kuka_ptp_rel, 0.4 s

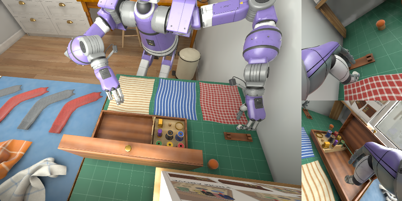R joints 98 23 -50 111 56 -80 19, 532 45 903, 11 13 -99, 63 76 17, 35, tips 15 22 124, 23 72 126, 6 72 125, -10 40 66. L joints 69 116 -61 108 71 -28 49, 399 580 817, 3 2 -100, -87 -50 -4, 31, tips 15 -24 124, 24 -70 126, 7 -70 125, -10 -40 66. Torso joints 274. Base. Camera 815 311 1379, -54 -22 -81, -37 93 0

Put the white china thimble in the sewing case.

R: GRIP(34.8)
L: PTP_REL {A1 -0.41, A2 -0.84, A3 -1.21, A4 -1.75, A5 -0.35, A6 1.08, A7 0.14}
L: GRIP(31.4)
